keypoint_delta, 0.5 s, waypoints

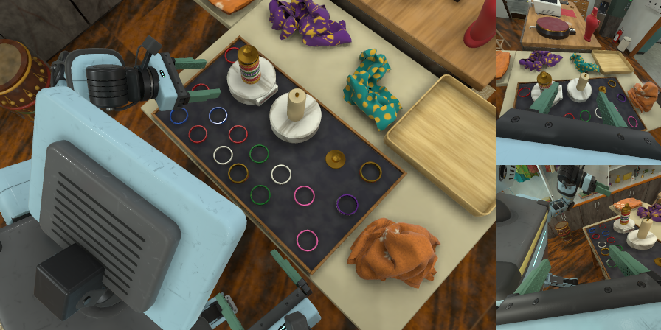R -53 648 -10, -57 40 72, 79 3 61, 110. L -149 671 405, 79 52 34, 40 -1 -91, 72. Base. Camera 1004, -8 95 29, 100 9 0

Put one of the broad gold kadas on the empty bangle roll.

R500500500500500500500500500 L656591462479526460510521471 B500500500
